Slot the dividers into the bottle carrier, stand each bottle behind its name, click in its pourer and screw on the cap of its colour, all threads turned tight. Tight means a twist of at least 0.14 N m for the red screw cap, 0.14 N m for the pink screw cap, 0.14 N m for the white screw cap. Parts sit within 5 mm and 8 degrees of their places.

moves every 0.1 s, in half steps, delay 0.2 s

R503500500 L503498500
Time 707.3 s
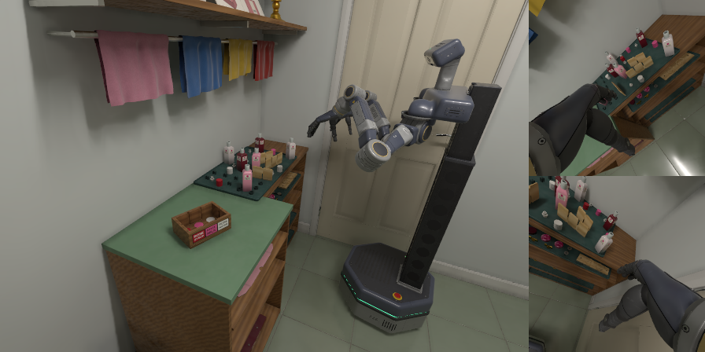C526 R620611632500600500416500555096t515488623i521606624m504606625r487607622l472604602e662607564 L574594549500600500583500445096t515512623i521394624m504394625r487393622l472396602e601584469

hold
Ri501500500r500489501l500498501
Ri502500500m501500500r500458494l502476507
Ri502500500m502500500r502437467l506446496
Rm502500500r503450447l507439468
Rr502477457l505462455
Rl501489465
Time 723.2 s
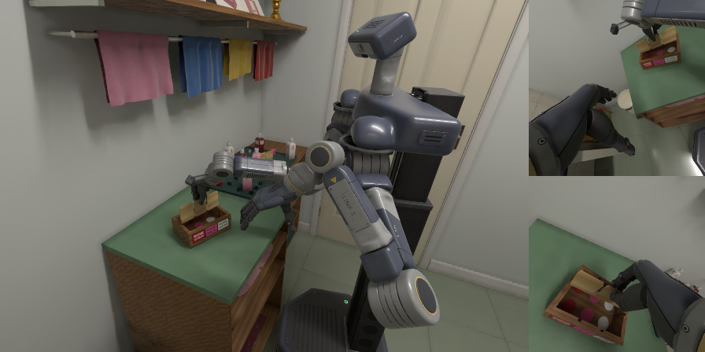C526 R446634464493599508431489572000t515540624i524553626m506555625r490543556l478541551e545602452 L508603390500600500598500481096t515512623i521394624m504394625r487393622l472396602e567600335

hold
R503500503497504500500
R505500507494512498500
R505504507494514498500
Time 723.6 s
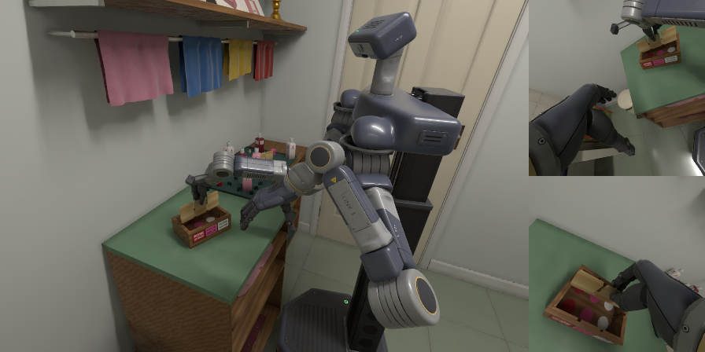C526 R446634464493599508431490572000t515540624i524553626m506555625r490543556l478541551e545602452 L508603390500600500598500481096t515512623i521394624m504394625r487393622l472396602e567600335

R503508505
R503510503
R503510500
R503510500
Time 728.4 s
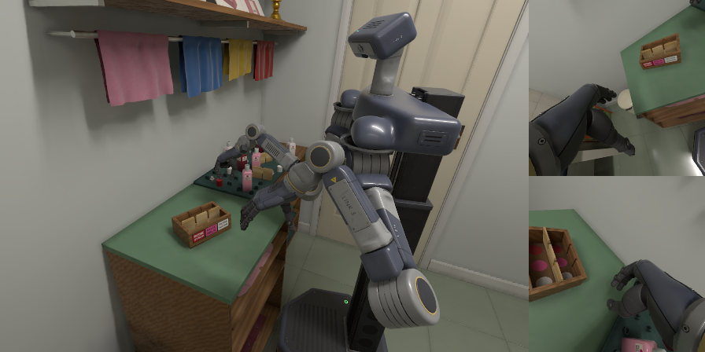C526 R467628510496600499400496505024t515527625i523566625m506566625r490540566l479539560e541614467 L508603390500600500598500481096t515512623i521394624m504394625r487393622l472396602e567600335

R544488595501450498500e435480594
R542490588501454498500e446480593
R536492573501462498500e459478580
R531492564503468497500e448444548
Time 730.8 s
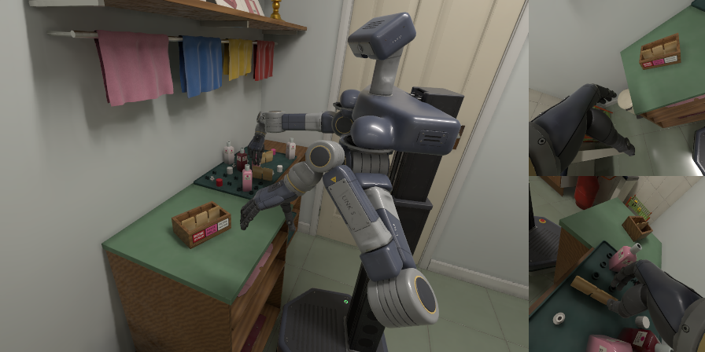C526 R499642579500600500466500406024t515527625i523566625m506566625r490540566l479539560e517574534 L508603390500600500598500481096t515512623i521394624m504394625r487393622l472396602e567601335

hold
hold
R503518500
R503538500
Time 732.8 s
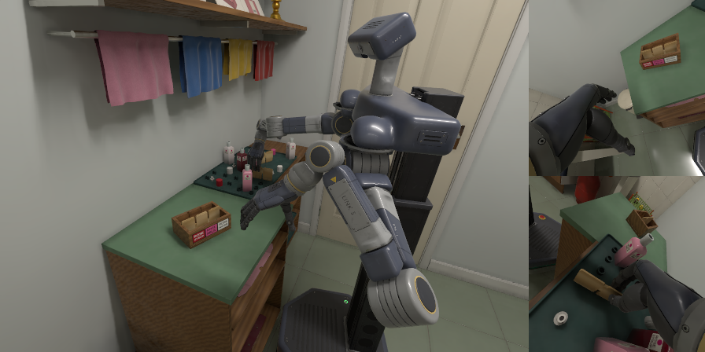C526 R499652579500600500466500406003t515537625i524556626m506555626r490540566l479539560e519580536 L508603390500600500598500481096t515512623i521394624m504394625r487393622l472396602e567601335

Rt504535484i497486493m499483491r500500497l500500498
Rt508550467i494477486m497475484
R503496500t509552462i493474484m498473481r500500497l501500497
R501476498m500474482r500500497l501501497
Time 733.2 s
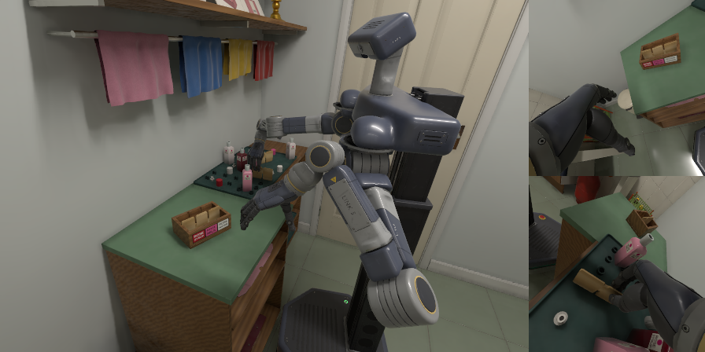C526 R499652579500600500466500406000t515539625i524554625m504553625r490540564l479539559e519580536 L508603390500600500598500481096t515512623i521394624m504394625r487393622l472396602e567601335

R500452497t508550463e490472490
R499424494r500500497l500500498e486456486
R498404490i493473484r500500497l500500498e484448485
R494396485500502500500e484426482
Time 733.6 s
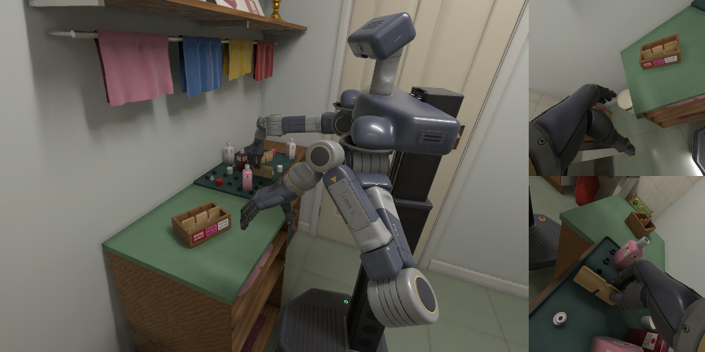C526 R498642579500600500466500406000t516540624i524554625m506554625r490540561l479540555e517575534 L508602390500600500598500481096t515512623i521394624m504394625r487393622l472396602e567601335

R489396476500504500500m498473482r500501497l500501498e487408474
R482402462500506500500e492398465
R477414448498506499500e495410455
R468436431498508499500r500501499l500501499e493436438
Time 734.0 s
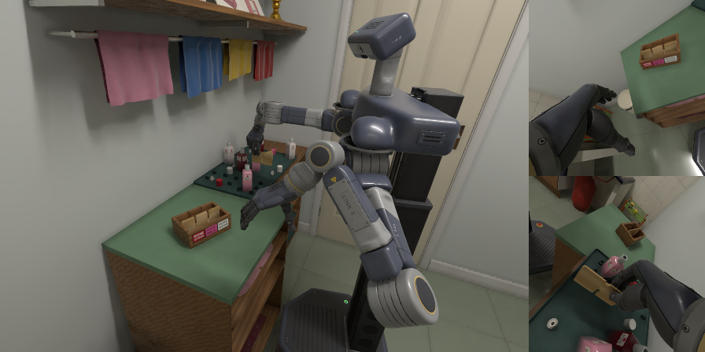C526 R496623575500600500464500407000t516540624i524555625m506553625r490541558l479540553e514555527 L508602390500600500598500481096t515512623i521394624m504394625r487393622l472396602e567601335

R461458417498510499500e490460423
R456482411497512500500e491478418
R455502410496512502500t507549464r499501499l500501499e496484422
R455512407496512502500e499490425
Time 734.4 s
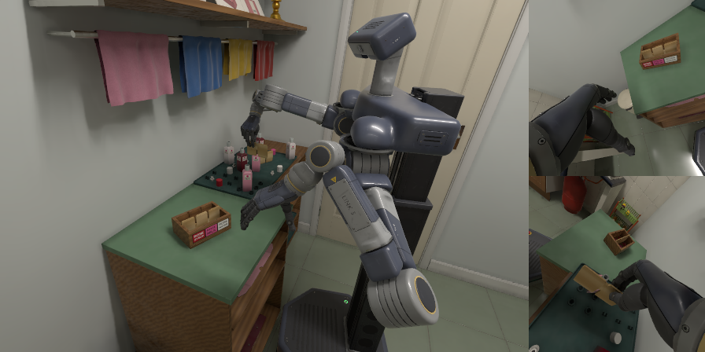C526 R488610559500600499458500409000t516540624i524555625m506553626r490542557l478541552e512545511 L508602390500600500598500481096t515512623i521394624m504394625r487393622l472396602e567601335

R456516408496512502500e502494424
R456516408497512503500e505496427
R456516408497512503500e510496431
R456516408496512502500e513498433
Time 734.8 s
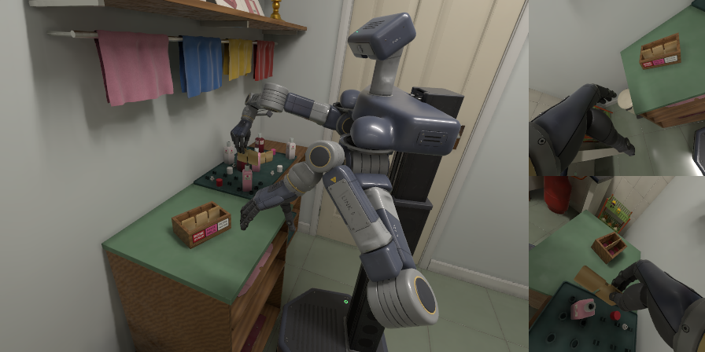C526 R477614535498600497449496414000t516540624i524555625m506553626r490542556l478542551e513543495 L508603390500600500598500481096t515512623i521394624m504394625r487393622l472396602e567601335

R456516408495512503500e515500437
R456516408496512505500e518500440
R456516411497510503500e519504441
R456516411497510503500e520504447
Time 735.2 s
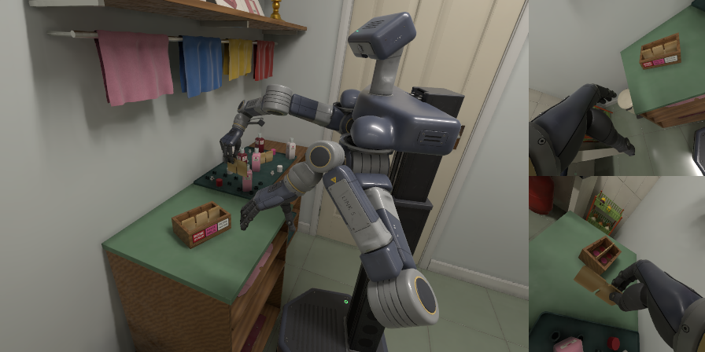C526 R468617517497600494442493419000t516540624i524555625m506553626r490542556l478542551e516543480 L508603390500600500598500481096t515512623i521394624m504394625r487393622l472396602e567601335

R456516408497512503500e520506449
R456518408497512503500e521510452
R456520411497512503500e520514457
R458526412499512502500e517520460
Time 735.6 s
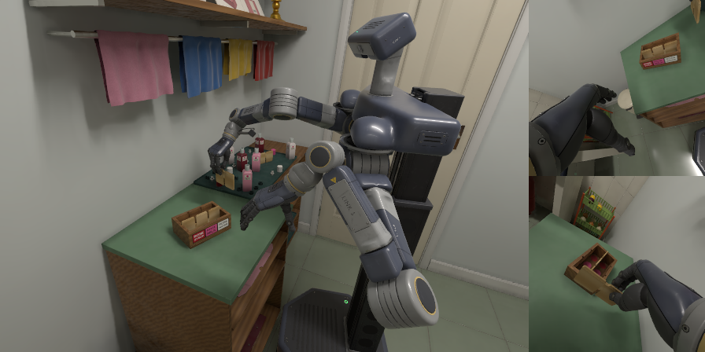C526 R457621496494600493435491424000t516540624i524555625m506553626r490542556l478542551e521544469 L508603390500600500598500481096t515512623i521394624m504394625r487393622l472396602e567601335

R460530416499510502500e515524466
R472534439499508502500e508526478
R485532465e502526488
R493518487e500512497
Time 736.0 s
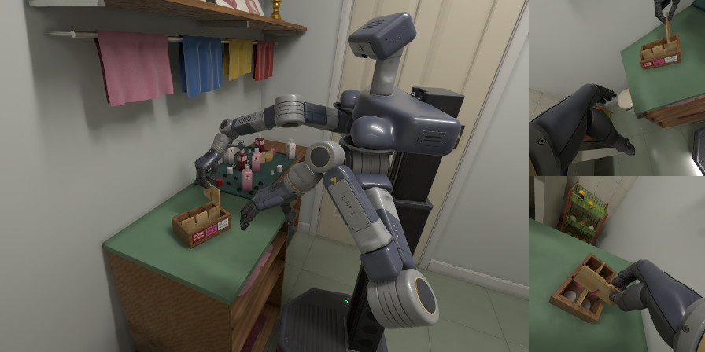C526 R448627477493599492429490430000t516540624i524555625m506553626r490542556l478542551e524549461 L508603390500600500598500481096t515512623i521394624m504394625r487393622l472396602e567601335

Rt507549465i493472484r500501500
hold
R503498503500502500500
hold
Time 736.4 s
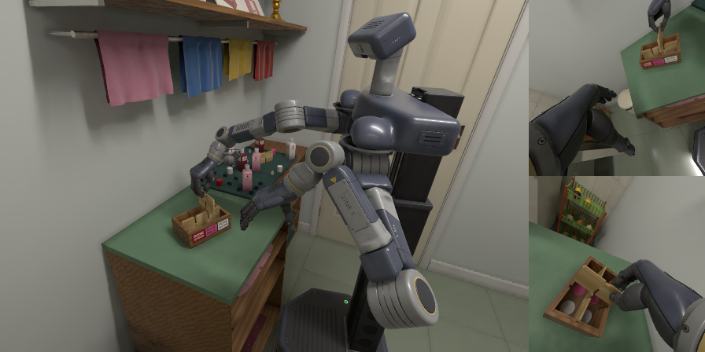C526 R446631474493599492428490431000t516540624i524554625m506553626r490543556l478542551e524550461 L507603390500600500598500481096t515512623i521394624m504394625r487393622l472396602e567601335

hold
hold
hold
R503498503
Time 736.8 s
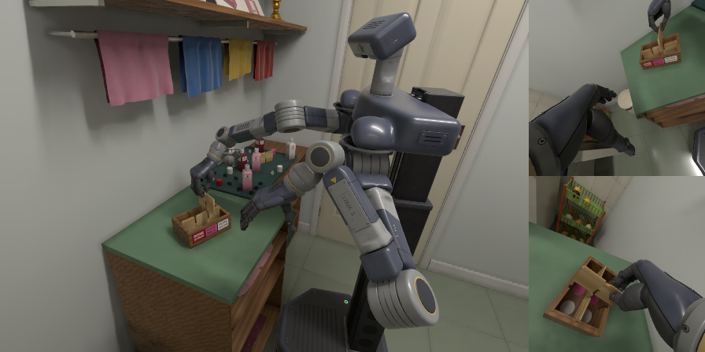C526 R446631474493599493428490432000t516540624i524554625m506554626r490543556l478542551e524550461 L508603390500600500598500481096t515512623i521394624m504394625r487393622l472396602e567601335

R505498504
hold
hold
R502500501
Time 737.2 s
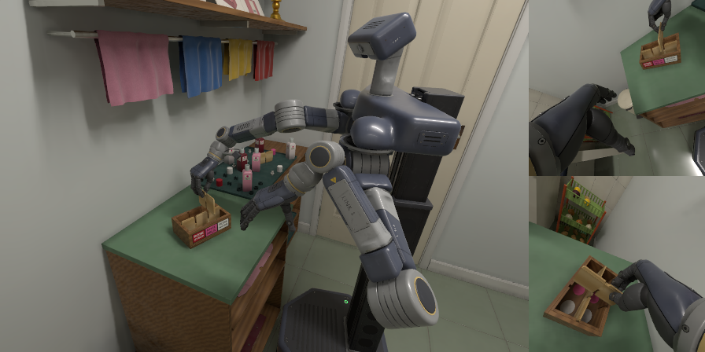C526 R446631474493599493428490432000t516540624i524554625m506554626r490543556l478542551e524550461 L508603390500600500598500481096t515512623i521394624m504394625r487393622l472396602e567601335

Rt506549465i493472483
R500500503502496501500
R500500503506490499500
R502504504506490499500
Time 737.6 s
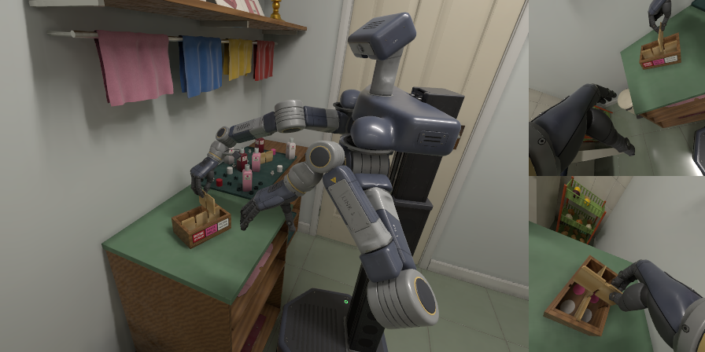C526 R446631474493599493428490431000t516540624i524555625m506554626r490543556l478542551e524551461 L508603390500600500598500481096t515512623i521394624m504394625r487393622l472396602e567601335

R502506501
R502508501
R502510501
R503510503
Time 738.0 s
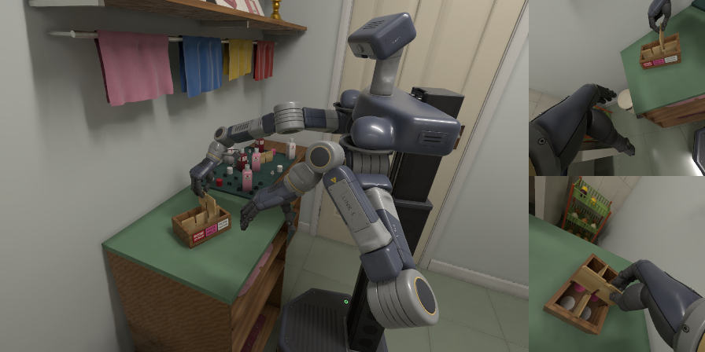C526 R446632474493600495432492427000t516540624i523555625m506554626r490543556l478542551e523552462 L507603390500600500598500481096t515512623i521394624m504394625r487393622l472396602e567601335

R503508503
R503508503
R502508501
R502508501
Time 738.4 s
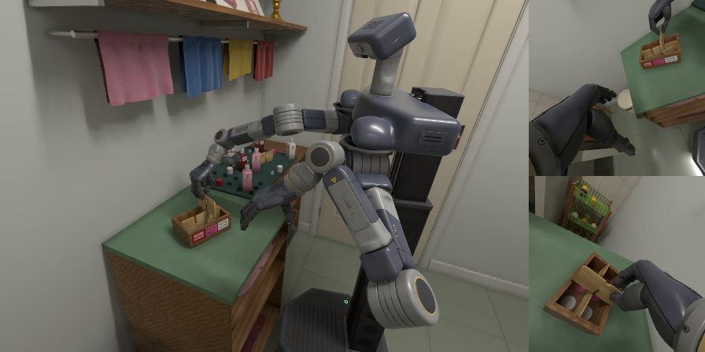C526 R446635475493600495432492427000t516540624i523555625m506554626r490543556l478542551e523554462 L508603390500600500598500481096t515512623i521394624m504394625r487393622l472396602e567601335

R503510503
R504510501
R503508500
R502508501
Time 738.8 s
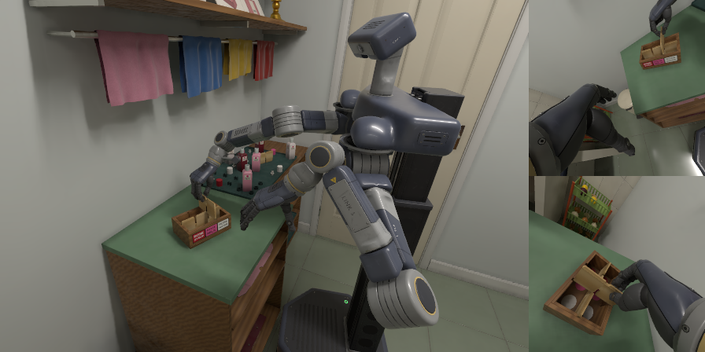C526 R446637475494600495432492427000t516540624i523555625m506554626r490543556l478542551e522555462 L508603390500600500598500481096t515512623i521394624m504394625r487393622l472396602e567601335

R500510503
R502508501
hold
Ri493471483
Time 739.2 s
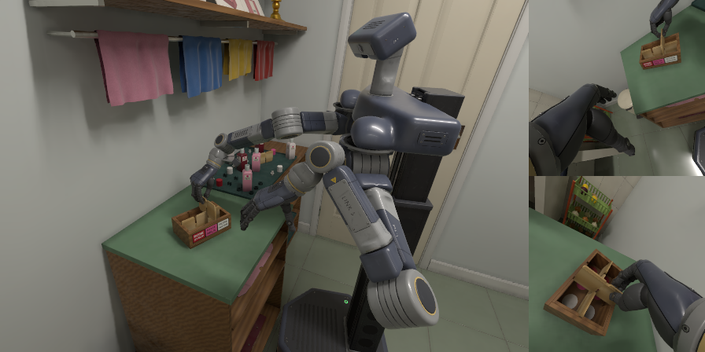C526 R446639474494600495432492427000t516540624i523555625m506554626r490543556l478542551e522557462 L508603390500600500598500481096t515512623i521394624m504394625r487393622l472396602e567601335

R503498503
hold
R503502503
R502512501e495506506
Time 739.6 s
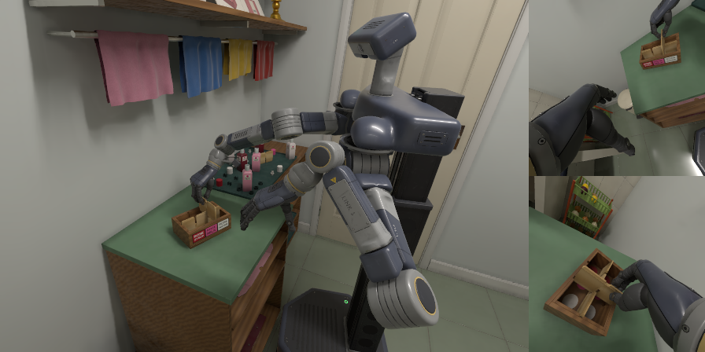C526 R446640474493600495432492427000t516540624i524554625m506554626r490543556l478542551e522557462 L508603390500600500598500481096t515512623i521394624m504394625r487393622l472396602e567601335

R502524501e494512508
R503530503e495516506
R503534503
R502534501
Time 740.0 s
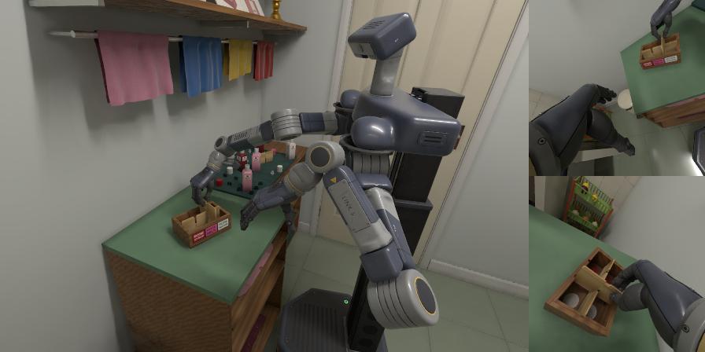C526 R446644474494600495432492427000t516540624i524554625m506554626r490543556l478542551e521559463 L508603390500600500598500481096t515512623i521394624m504394625r487393622l472396602e567601335

R502528501
R503518503
R502508501
Rt506548466i493471482
